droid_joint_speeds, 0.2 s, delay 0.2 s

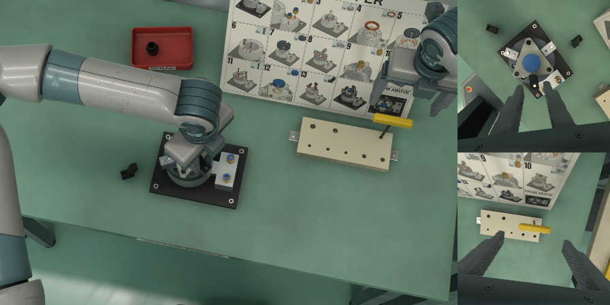R joints 109 48 -106 95 -78 87 49, 636 -322 213, 0 0 -100, -7 -100 0, 105. L joints 102 24 -99 118 98 -81 -31, 493 48 167, 0 0 -100, 83 -55 0, 36. Torso joints 679. Base. Camera 119 -40 1328, 32 3 -95, 13 -99 1

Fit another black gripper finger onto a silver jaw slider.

[0.00, 0.00, 0.00, 0.00, 0.00, 0.00, 0.00, 0.18, 0.11, 0.44, -0.12, 0.21, 0.01, 0.02, 0.88, 0.72, 0.001, 0.000, 0.000, 0.00]
